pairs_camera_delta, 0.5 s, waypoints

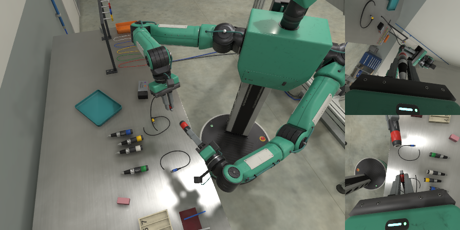R -13 -38 890, 19 80 57, -83 44 -34, 11. L 73 73 821, -55 -67 50, -35 -36 -86, 25. Camera 936, 0 -60 -80

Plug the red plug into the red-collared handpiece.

R: position x=+1 y=+1 z=+0 rotation rx=+0.1 ry=+0.0 rz=+0.1 grip=-11 | L: position x=+0 y=+0 z=+0 rotation rx=+0.1 ry=-0.1 rz=+0.1 grip=-25
